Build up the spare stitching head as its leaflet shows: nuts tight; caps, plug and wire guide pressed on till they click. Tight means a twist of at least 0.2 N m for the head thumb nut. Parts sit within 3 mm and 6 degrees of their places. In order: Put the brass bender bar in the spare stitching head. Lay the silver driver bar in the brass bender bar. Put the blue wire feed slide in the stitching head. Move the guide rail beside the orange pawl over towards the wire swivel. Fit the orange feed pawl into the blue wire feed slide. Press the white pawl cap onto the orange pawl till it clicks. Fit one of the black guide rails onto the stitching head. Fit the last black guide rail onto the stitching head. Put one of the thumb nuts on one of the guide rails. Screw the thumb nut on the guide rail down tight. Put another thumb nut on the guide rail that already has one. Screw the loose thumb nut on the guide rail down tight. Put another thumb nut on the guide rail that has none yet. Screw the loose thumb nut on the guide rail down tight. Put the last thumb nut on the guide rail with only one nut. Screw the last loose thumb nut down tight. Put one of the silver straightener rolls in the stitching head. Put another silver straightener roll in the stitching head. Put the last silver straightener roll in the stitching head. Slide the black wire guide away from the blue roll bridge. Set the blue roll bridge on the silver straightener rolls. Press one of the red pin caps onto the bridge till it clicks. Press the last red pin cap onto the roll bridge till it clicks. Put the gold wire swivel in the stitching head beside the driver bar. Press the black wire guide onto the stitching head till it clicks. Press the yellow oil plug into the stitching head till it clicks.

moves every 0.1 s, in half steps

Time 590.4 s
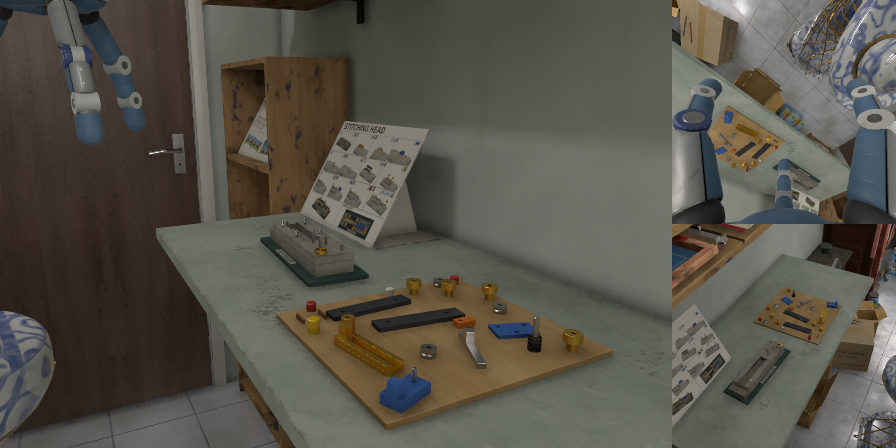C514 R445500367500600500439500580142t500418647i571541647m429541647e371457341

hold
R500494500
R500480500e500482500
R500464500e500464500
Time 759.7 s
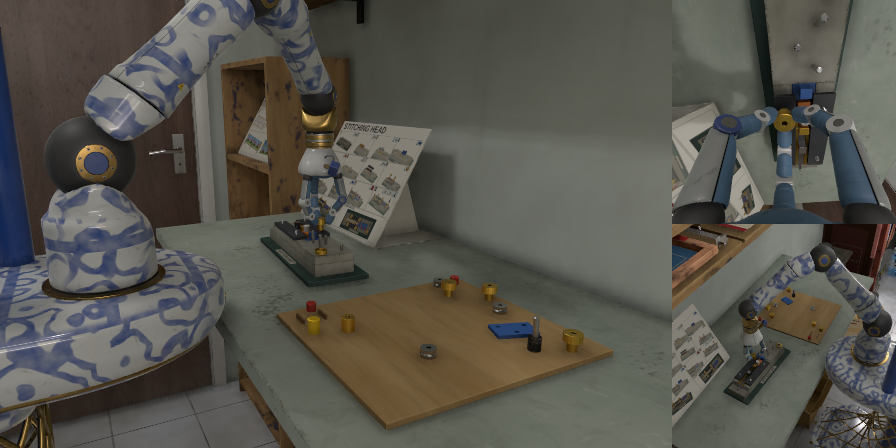C514 R494561531498600499404499530019t500483647i516509646m485509647e471456465

R500498500500612500500
R498498501499612498500
R498498501499614498500
R498498501499612498500
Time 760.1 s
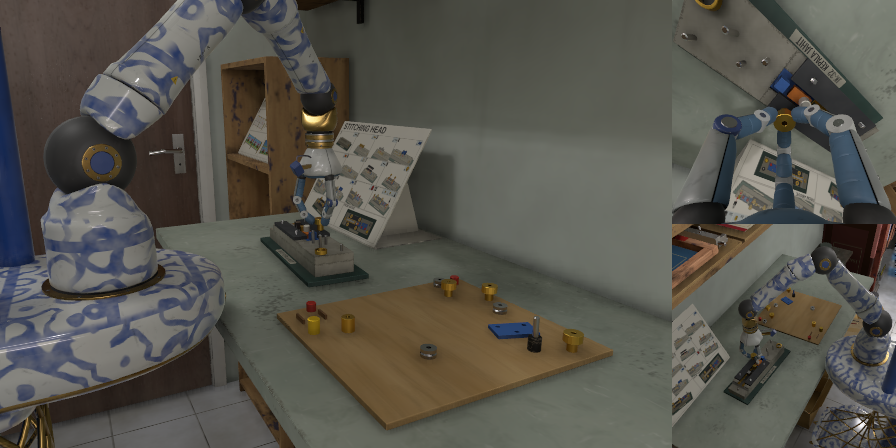C514 R494561531499600499458501591019t500483647i516509646m485509646e465454469

R500498500500612500500
R500498500500612500500
R500498500499614498500
R498498501499614498500m518486489
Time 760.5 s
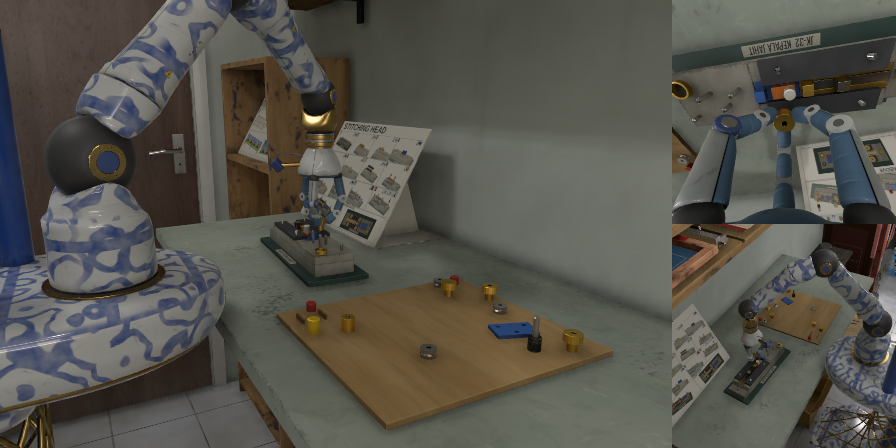C514 R494561531498600499539502592019t500483647i516509646m485509646e460453472

R500498500499612498500
R500498500499612498500
R500498500500612497500
R500498500502612499500
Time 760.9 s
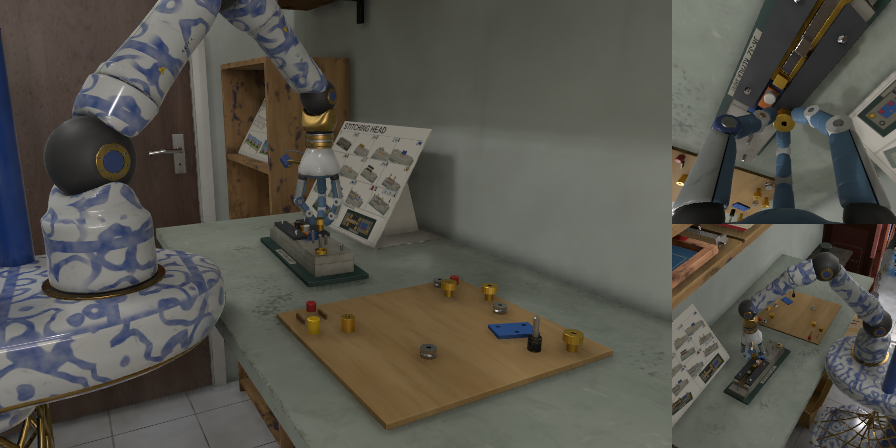C514 R494561531499600499594501534019t500483647i515510646m484509647e455453476

R500498500500612500500
R500498500500614500500
R500498500499614498500
R500498497499612498500
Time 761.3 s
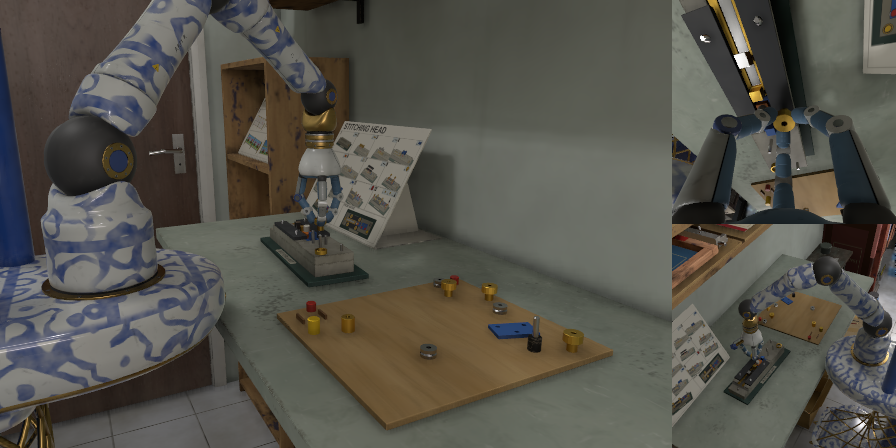C514 R494561531499600499588501453019t500483647i515510646m484508647e450453479

R499498498499612498500
R499500498499612498500
R499500498498612501500
R499498498498606501500
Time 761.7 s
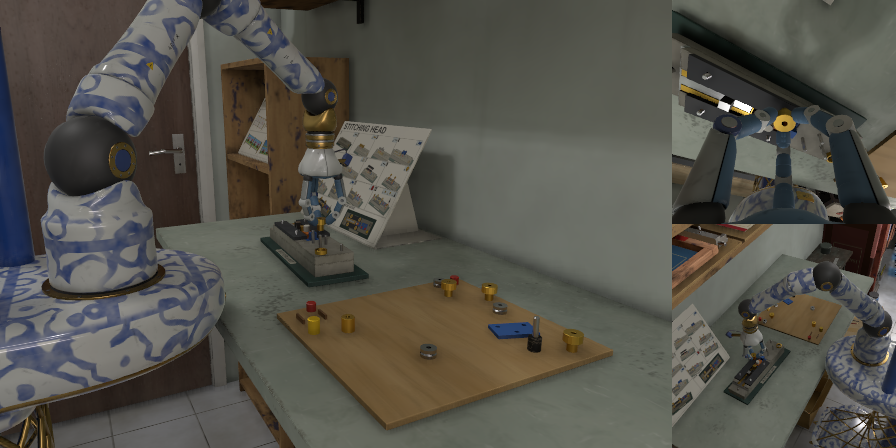C514 R494561531498600499525500403019t500483647i515509646m484508647e445454483

R499500498499566498500
R499498498499524498500i483489490m519487488
hold
hold
Rt500515493i486491492m516488490
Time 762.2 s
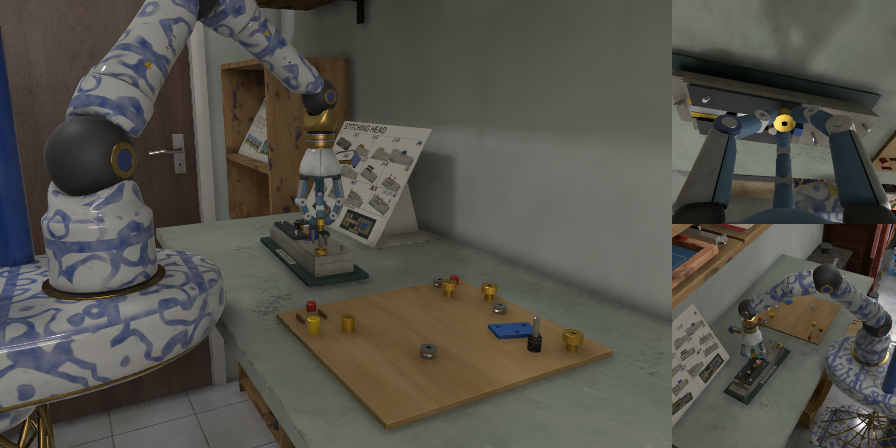C514 R494561531499600499506499400019t500483647i515509646m484508647e443454485

Rt500513494i487493494m514489492
R499498498500498500500t500507497i493496497m507494496
R499498498500496500500t500501500i499500500m501500500
R499498498500492500500t500499500i501500500m499501500
R499498498500486500500t500499500i501501500m499501500
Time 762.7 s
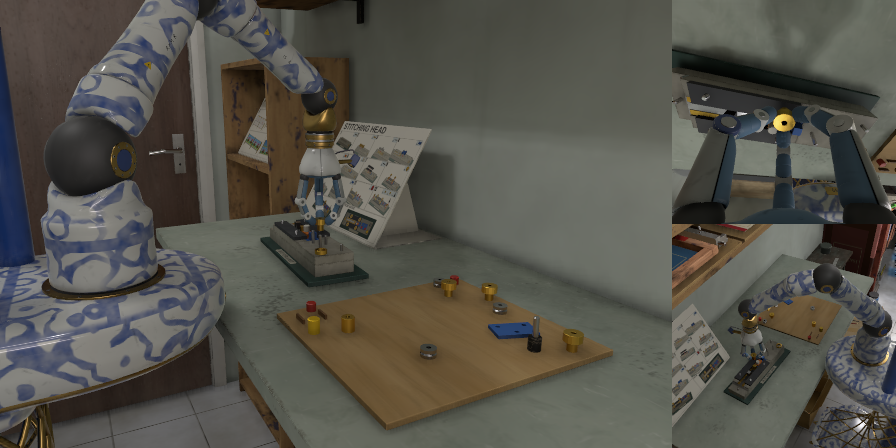C514 R494561531499600499509499400022t500481648i517510647m483509647e443454484

R499498498501464502500t500498499i502501499m498501499
R500498500501426502500t500498499i502501499
R500500500500398500500t500494499i506503499m495503500
R500500500500390500500i505502500m496503500
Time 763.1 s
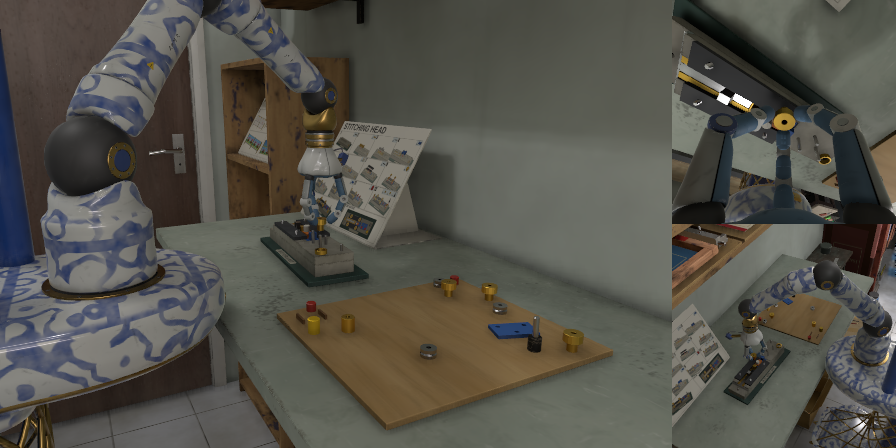C514 R494561531499600499554500416028t500478647i519511646m481510646e446453482

R500500500501390502500t500497500i503501500
R500498500501388502500m499501500
R500498500501388502500i499500500
R500498500501390502500
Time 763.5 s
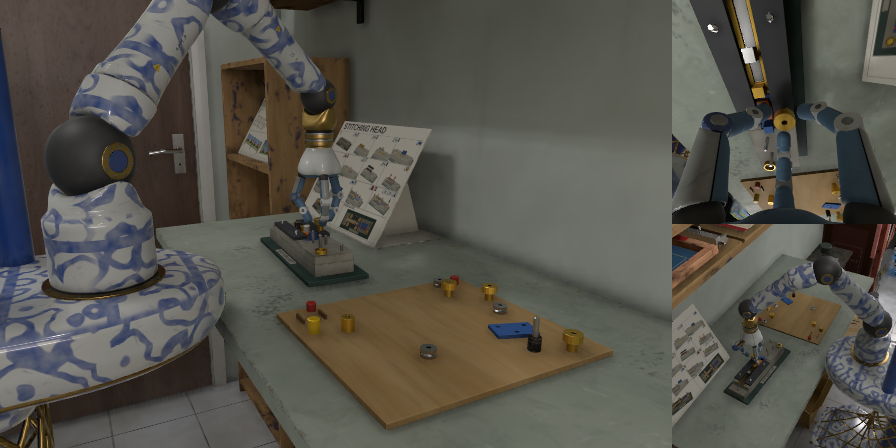C514 R494561531499600499598501482034t500475647i522513646m478512647e451453478

R502500499501390502500
R502500499501388502500
R500500500501388502500
R500500500500390500500
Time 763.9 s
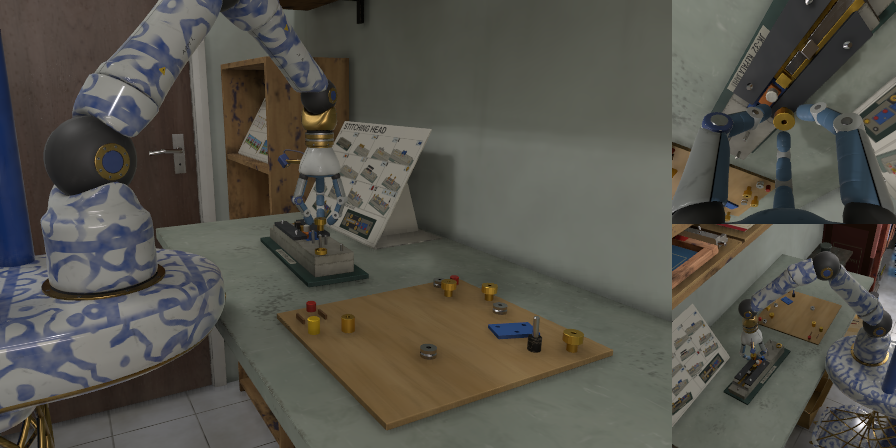C514 R494561531499600499580502560034t500475647i522513646m478512647e456452475

R500500500500390500500
R500498500501390502500
R500498500501390502500
R500500500500390500500
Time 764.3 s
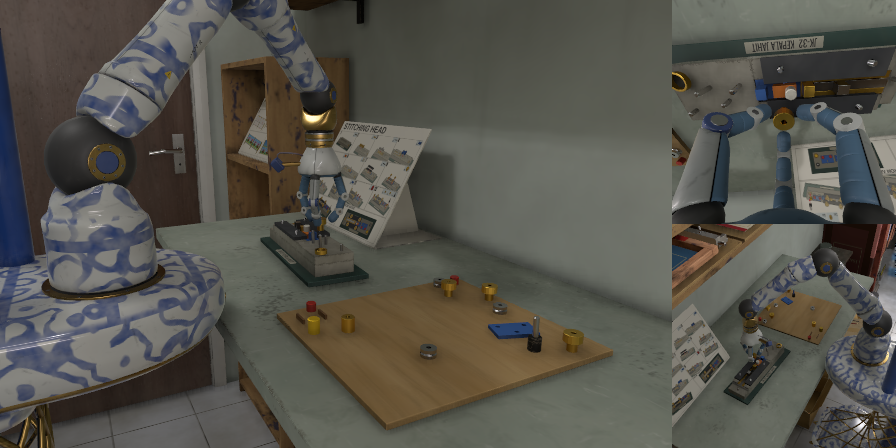C514 R494561531499600499511501599034t500475647i521513646m478512647e461453471

R500500500500388500500
R500500500498388501500
R500500500498390501500
R500500500501390502500
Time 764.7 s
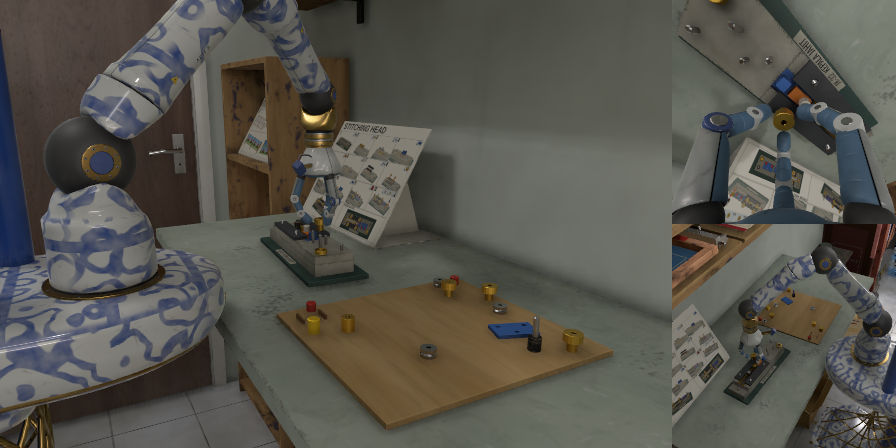C514 R494561531499600499435500576034t500475647i521513646m478512647e466455468

R500500500501388502500
R500500497500390500500
R500500500500390500500
R500500500498390501500
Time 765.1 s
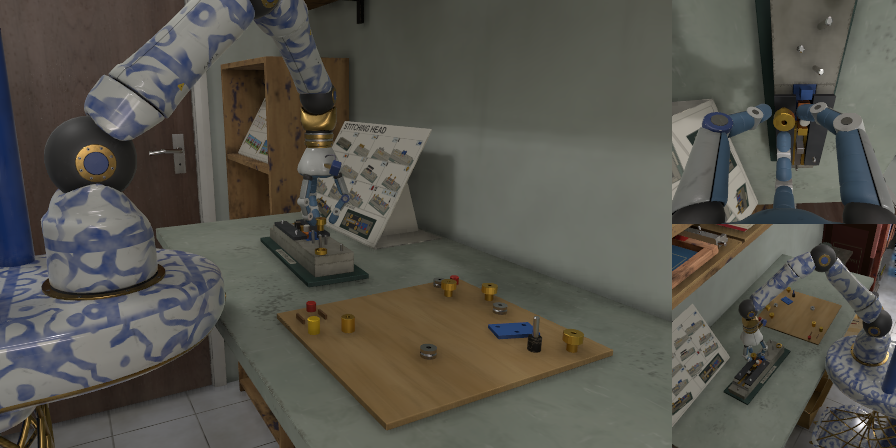C514 R494561531499600499400499504034t500475647i521513646m478512647e471457464

R500500500498388501500
R500500500501390502500
R499500498501390502500t500505500i497498501m504498500
R500500500500390500500
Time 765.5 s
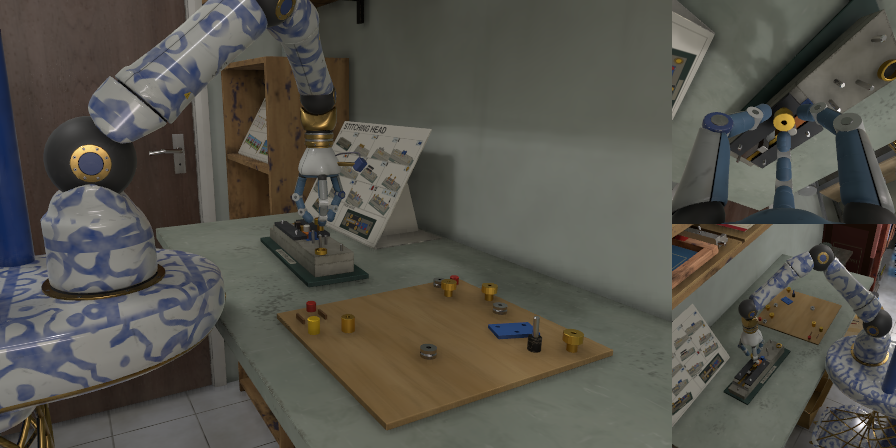C514 R494561531499600499429498430033t500476647i521513646m478512647e477460461

R500500500500414500500t500505500i496497500m504498500
R500498500500458500500t500505500i495497500m505498500
R500500500500512500500t500505500i495497500m504498500
R500500500500568500500t500501500i495497500m505497500
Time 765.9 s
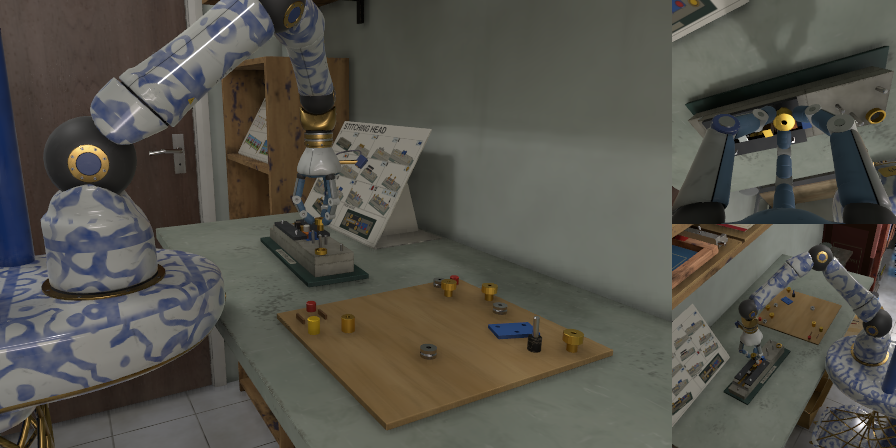C514 R494561531499600499456499410022t500481647i517510647m483510647e479462460

R500500500500602500500t500504498i496498498m504497498
R500500500500612500500t500509495i488494493m511492493
R500500500502612499500t500516492i482491489m517489489
R500500500500614497500t500516492i480490488m518488488
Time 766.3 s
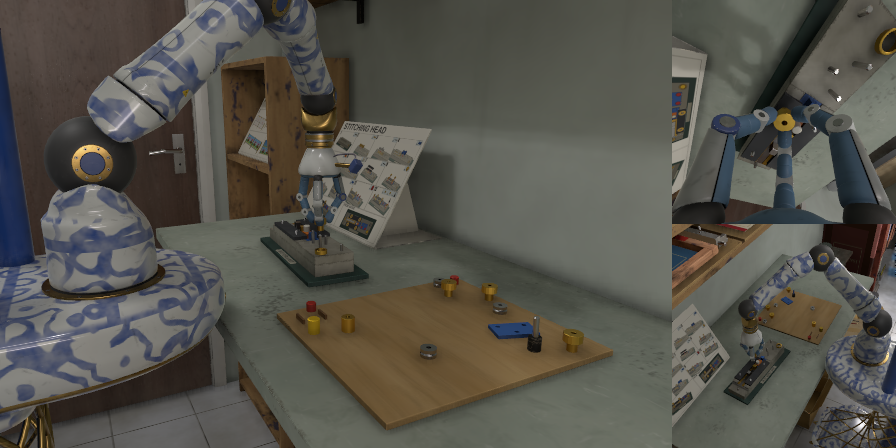C514 R494561531499600499405498467020t500482646i516509646m485510646e474458463

R500498500499614498500m517488489
R500498500500612500500
R500498500500612500500
R500498500500614500500i481491489
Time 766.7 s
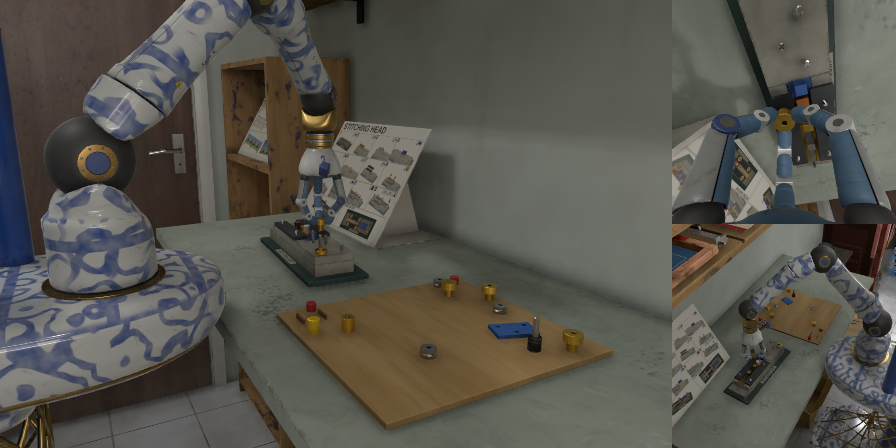C514 R494561531498600499412499548019t500483646i516508646m485510646e468455466

R500498500499614498500
R500498500499612498500
R500498500499612498500
R500498500502612499500
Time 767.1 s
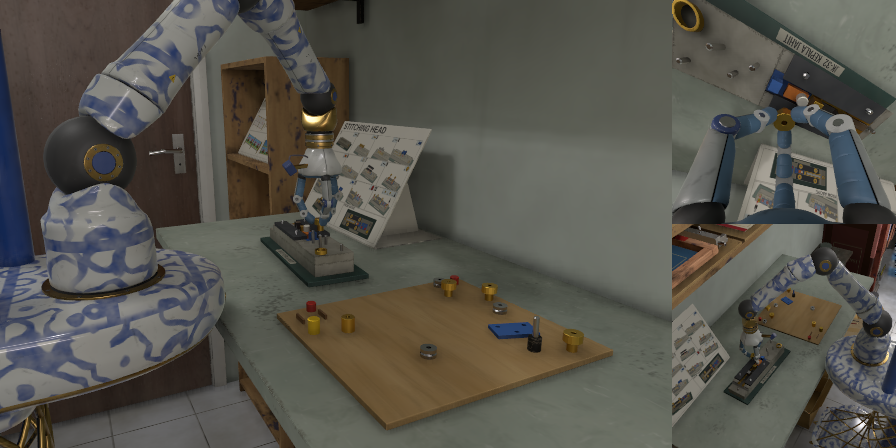C514 R494561531499600499477501597019t500483646i516508646m485509646e463454470

R500498500502612499500
R500498500499612498500
R500498500499614498500
R500498500500612500500
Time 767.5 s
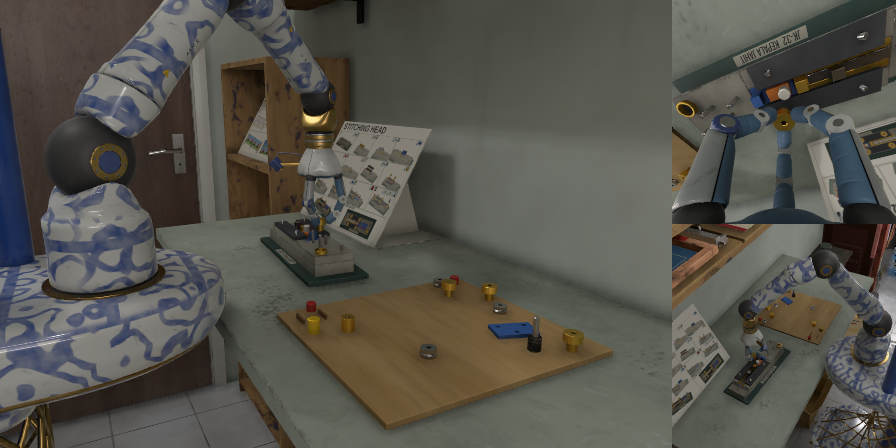C514 R494561531499600499557502582019t500483646i515508646m485509646e458453474

R500498500500612500500
R500498500499612498500
R500498500499614498500
R500498500500614500500
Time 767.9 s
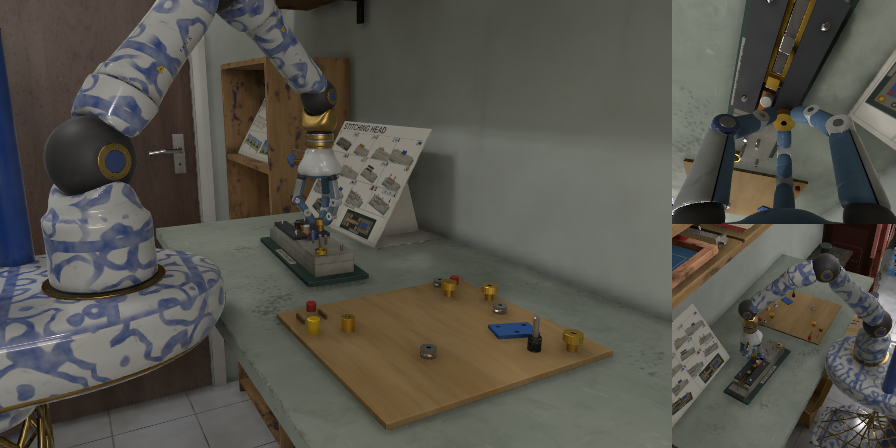C514 R494561531499600499599502514019t500483646i515509646m485509646e453453477

R500498500500612500500
R499498498499612498500
R499498498499612498500
R499498498499612498500
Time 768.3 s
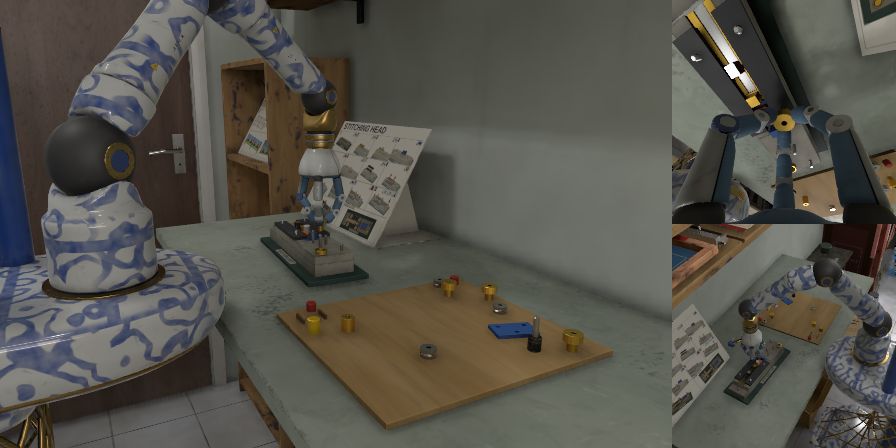C514 R494561531499600499577501436019t500483646i515509646m485509646e448453481

R499498498497614500500m517487490
R499498498497614500500
R499498498499588498500
R499498498500542500500
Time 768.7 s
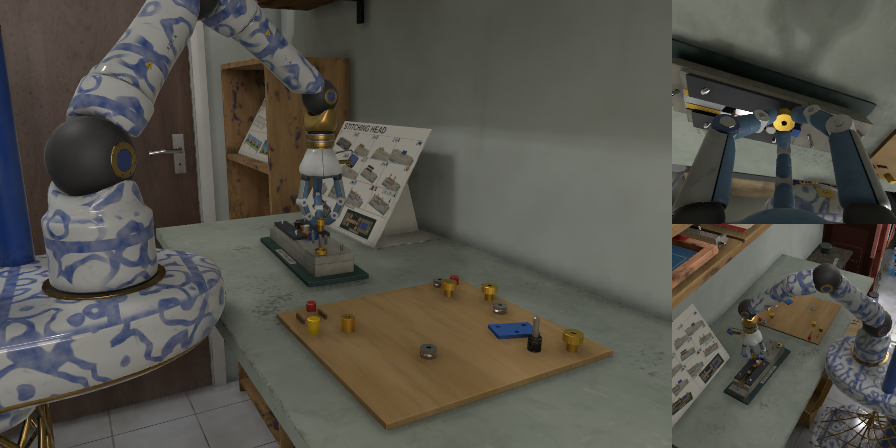C514 R494561531499600499511499401019t500483646i515509646m484509646e443454485

R499498498500512500500
hold
Rt500513494i484492491m515490491
R499498498500496500500t500506497i492496496m508495496
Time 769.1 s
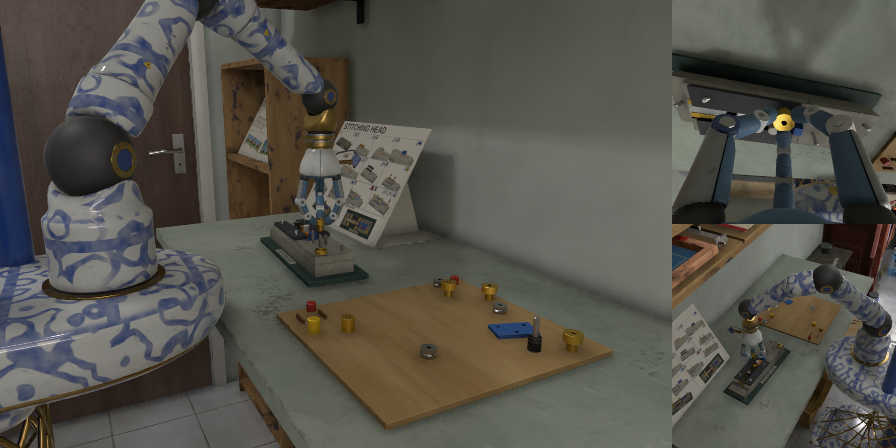C514 R494561531499600499505499400019t500483646i515509646m484509646e443454485

R499498498500494500500t500501500i499500500m500499500
R499496498500490500500t500499500i501500500m499500500
R499498498500486500500t500499500i501501500m499501500
R500498500500464500500t500498499i501501499m498501499
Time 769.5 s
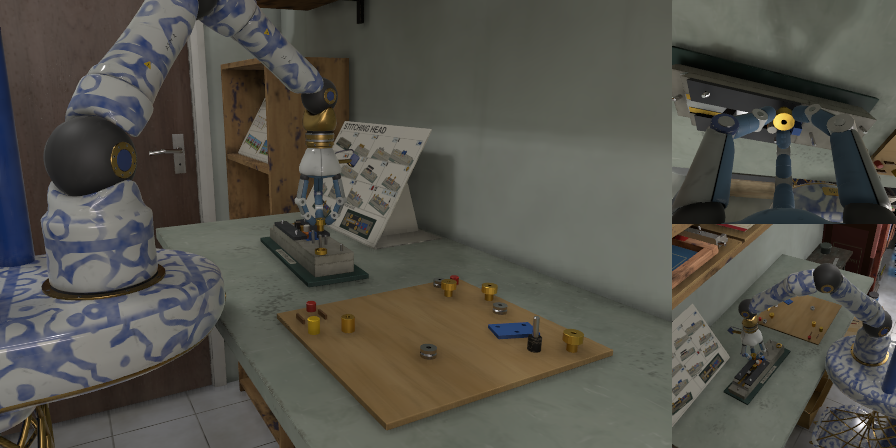C514 R494561531499600499512499401023t500480647i517510647m483509647e443454484

R500498500500426500500t500498499i502501499m498502499
R500500500501398502500t500495500i504502500m496503500
R500500500501390502500t500496500i505502500
R500498500501390502500i503502501
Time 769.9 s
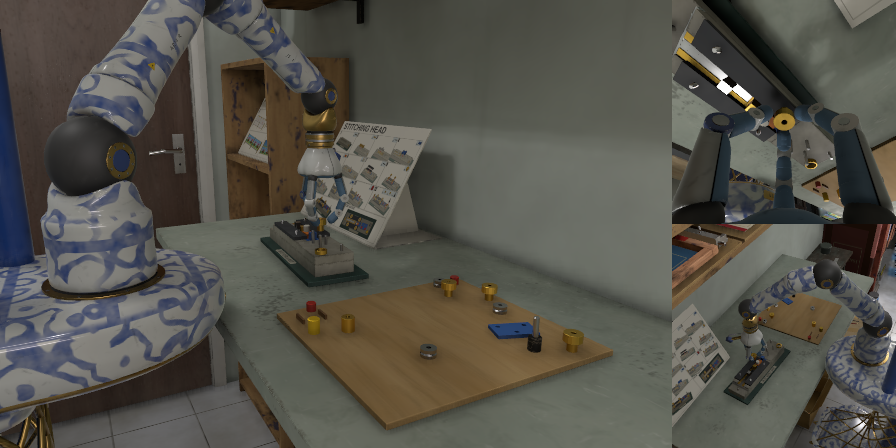C514 R494561531499600499570500429031t500476646i520512646m480512646e447453481

R500498500501390502500t500499500
R500500500501388502500
R500500500500388500500
R500498500500390500500
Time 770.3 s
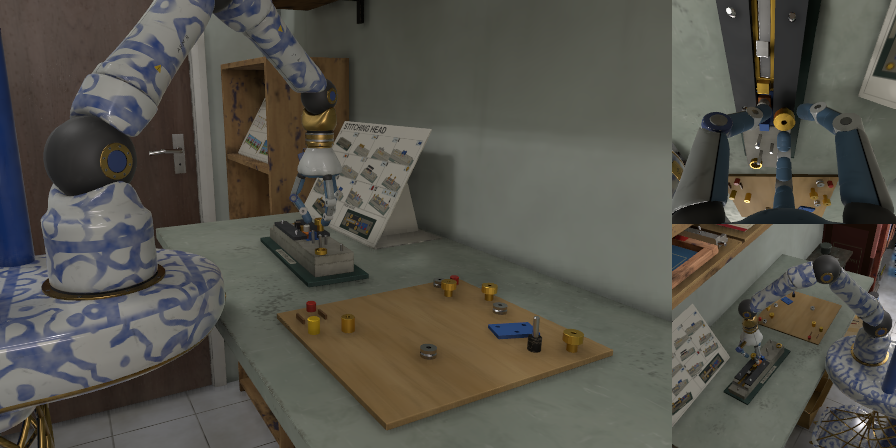C514 R494561531499600499600501503034t500475646i522513647m479512646e452453478

R500498500501390502500
R502500499501388502500
R502500499501388502500
R500500500501390502500
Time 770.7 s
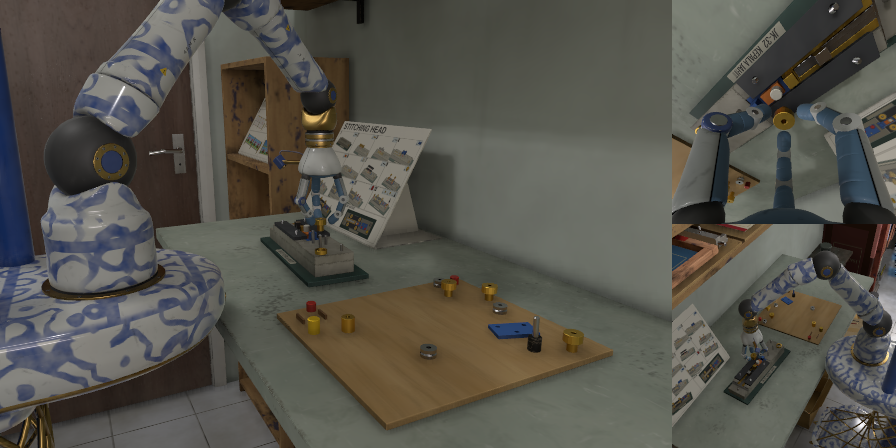C514 R494561531499600499566501575034t500475646i522513647m479512646e457453474

R500500500501390502500
R500500500500388500500
R500500500500390500500
R500500500500390500500
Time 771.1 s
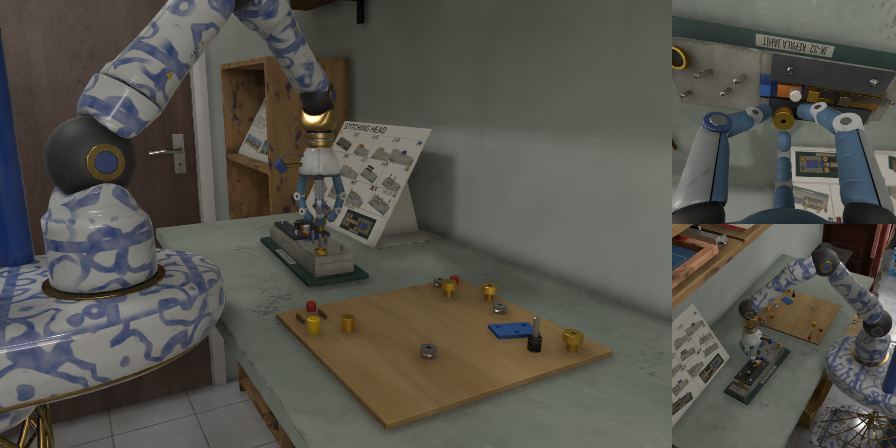C514 R494561531499600499491501600034t500475646i522513647m479512646e462453470

R500500500498388501500
R499500498498388501500
R500500500501390502500
R500498500501390502500
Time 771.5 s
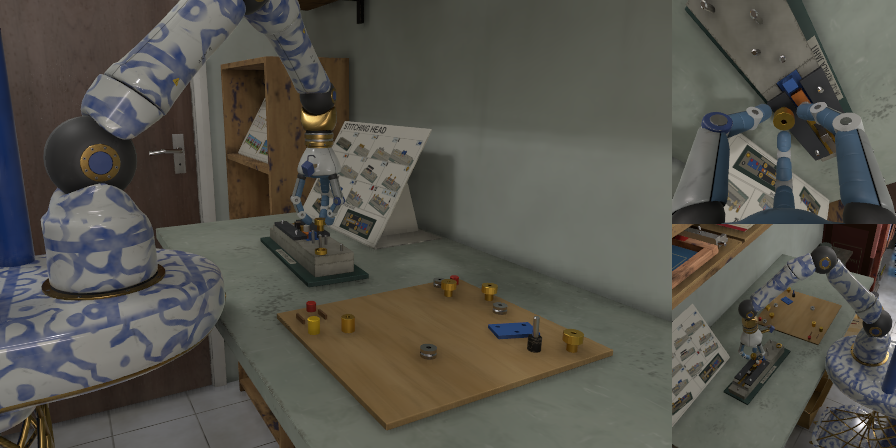C514 R494561531499600499421500561034t500475646i522513647m479512646e467455467

R500498500500390500500
R500500500500390500500
R500500500500388503500
R500500500500390503500
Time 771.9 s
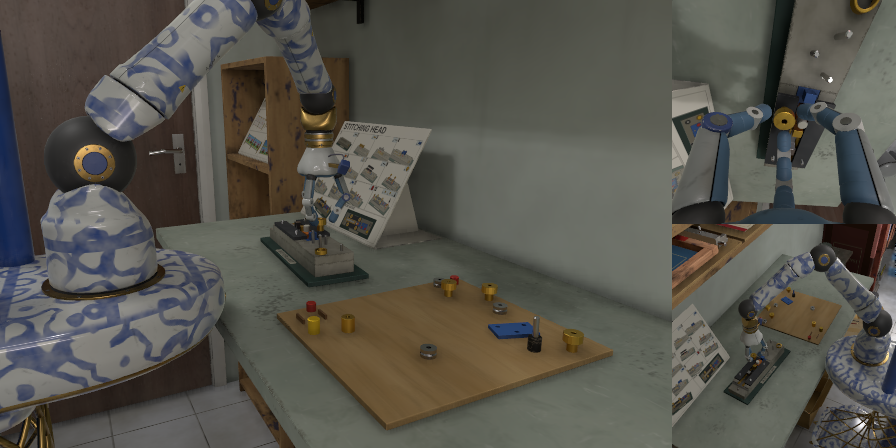C514 R494561531498600499401498483034t500475646i522513647m479512646e473458464

R500500500500390500500
R499500498500390500500t500505500i495497500m504498500e530520480
R499500498501390502500
R500500500501414502500i495497500m504498500
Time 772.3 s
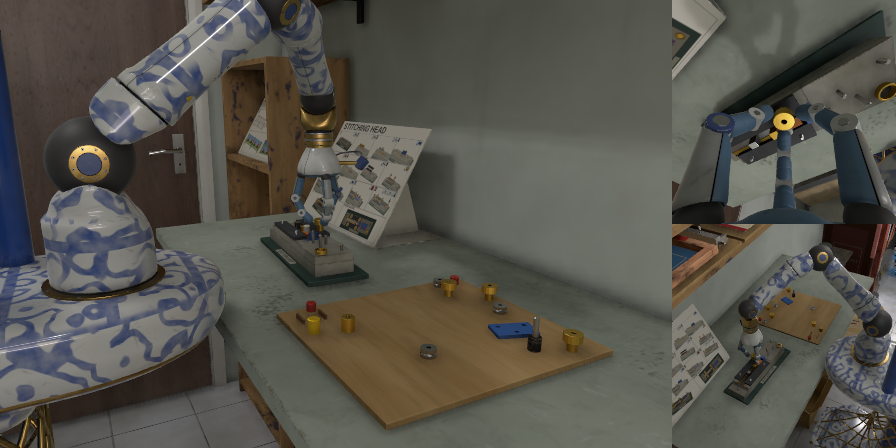C514 R494561531499600499445498417028t500478646i519511647m481511646e479462460

R500500500500456500500t500505500i495497499m504497500
R500500500500514500500t500504500i495497499m504497500
R500500500500570500500t500502500i499499500m502499500
R500500500500602500500t500505497i492496496m507496496
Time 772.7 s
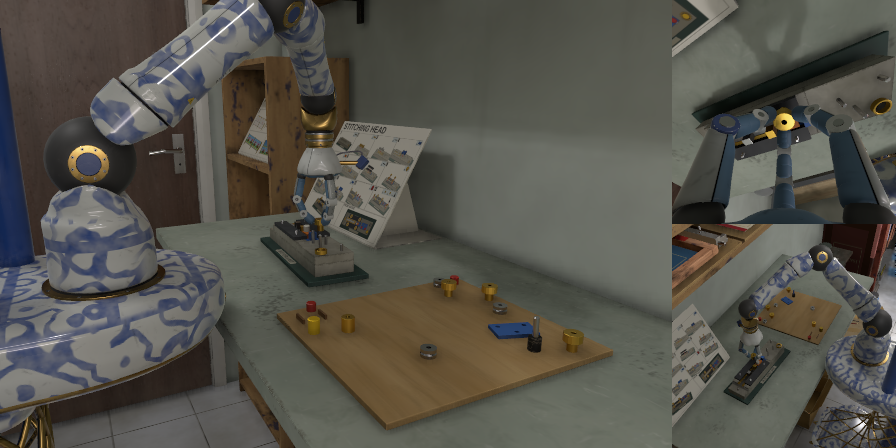C514 R494561531498600499441498419022t500481647i517509647m483510647e479461460

R500500500499612498500t500510495i485492492m514491492
R500500500499612498500t500515493i479490488m518488489
R500498500502612499500t500514493i480490489
R500498500502612499500
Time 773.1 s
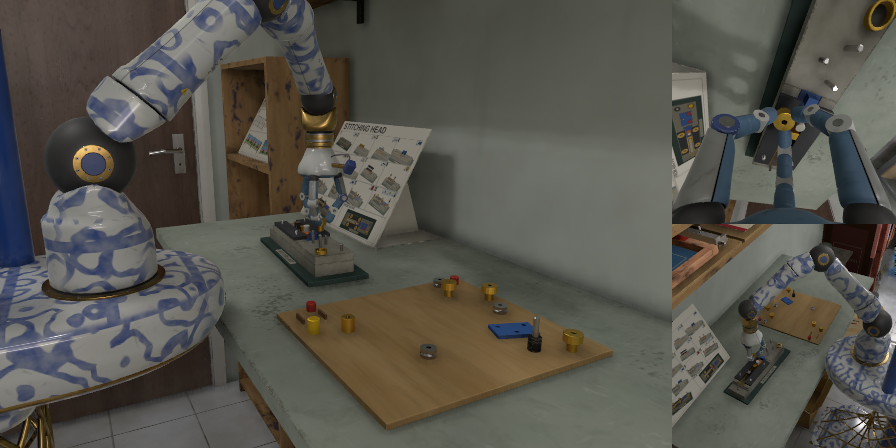C514 R494561531498600499401498488019t500483646i516508646m485510646e473458463

R500498500499612498500
R500498500499614498500i481491489
R500498500500614500500
R500498500500612500500
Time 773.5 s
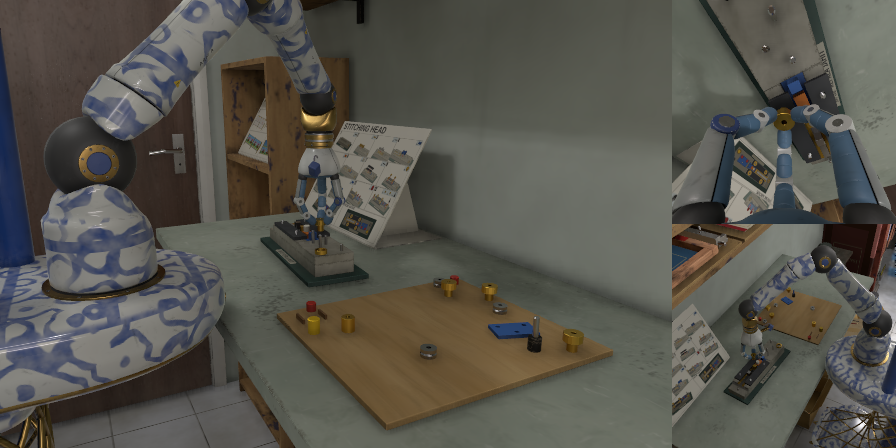C514 R494561531498600499425499566019t500482646i515508646m485509646e467455467

R500498500499612498500
R500498500499614498500
R500498500500612500500
R500498500500612500500
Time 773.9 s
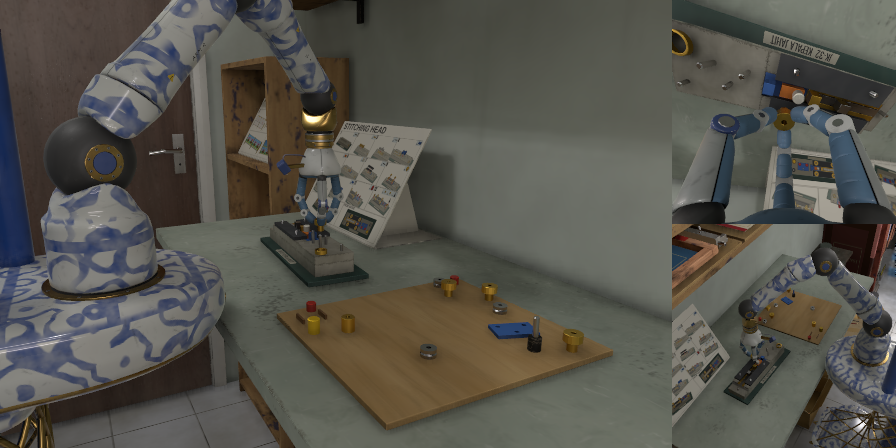C514 R494561531498600499498501600019t500482646i515508646m485509646e462454471

R500498500499612498500
R500498500499614498500
R500498500499612498500
R500498500499612498500
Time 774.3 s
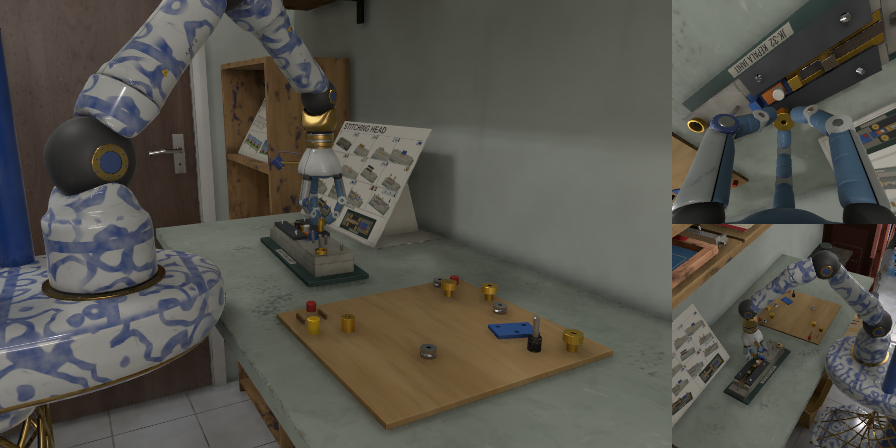C514 R494561531498600499572502569019t500482646i515508646m485509646e457453474

R500498500499612498500
R499498498500614500500
R499498498500614500500
R499498498499612498500
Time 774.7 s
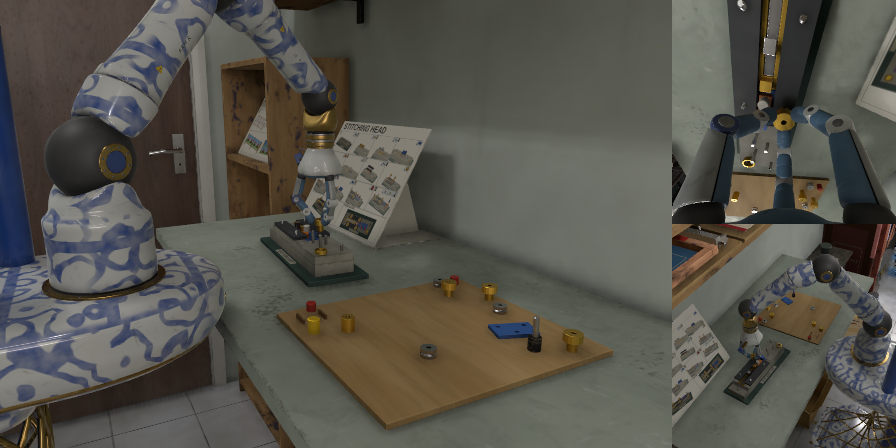C514 R494561531498600499600502492019t500482646i515509646m485509646e452453478

R499498498499612498500
R499498498499612498500
R499498498499612498500
R499500498499612498500
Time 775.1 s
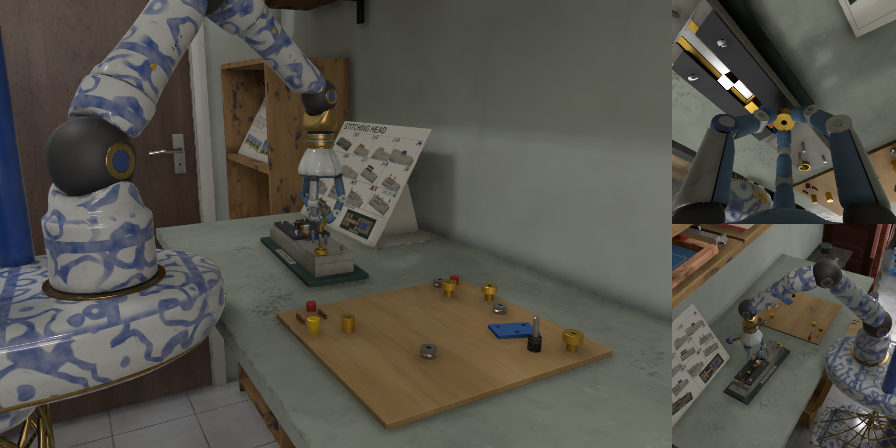C514 R494561531499600499562500421019t500482646i515509646m485509646e447453481

R499500498499612498500i481492489m517488489
R499498498498588501500
R499498498498544501500
R499500498500512500500
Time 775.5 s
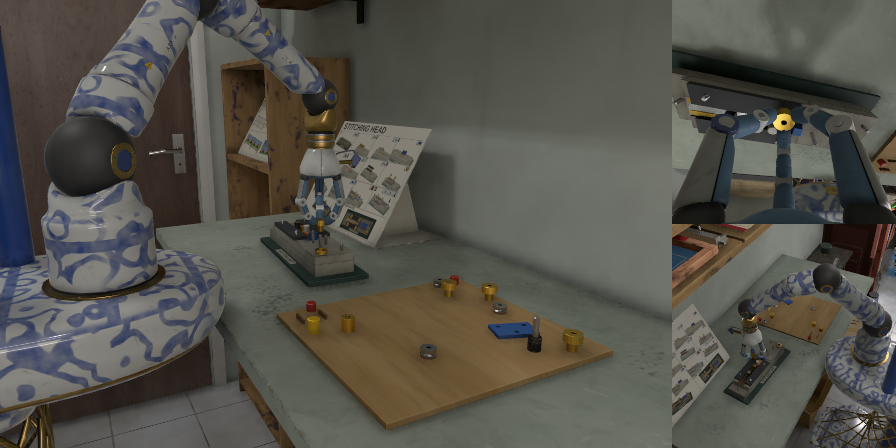C514 R494561531498600499506499400019t500482646i515509646m484509646e443455484

hold
hold
R497498500500496500500t500507497i490496496m509494496
R497496500500492500500t500501500i499500500m501500500
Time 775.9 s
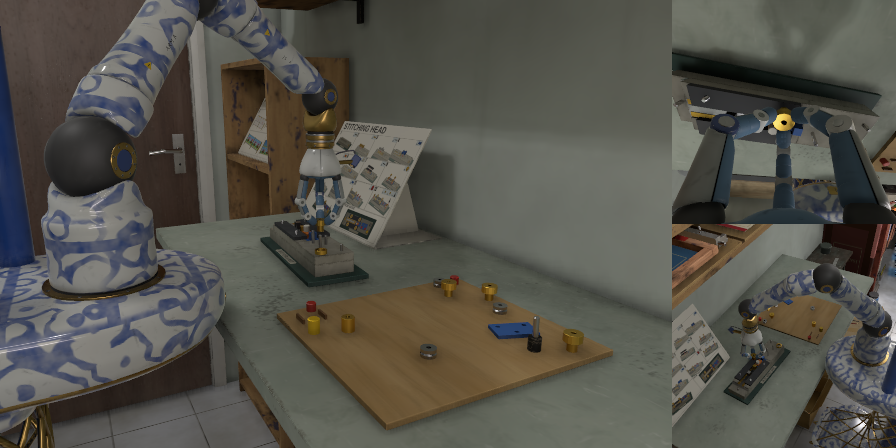C514 R494561531499600499506499400019t500482646i515509646m484508646e443454484

R499496498500488500500t500499500i501500500m499500500
R499498498500478500500t500498500i501501500m499501500
R500500500500446500500t500498499i501501499m498501499
R500500500500412500500t500498499i502501499
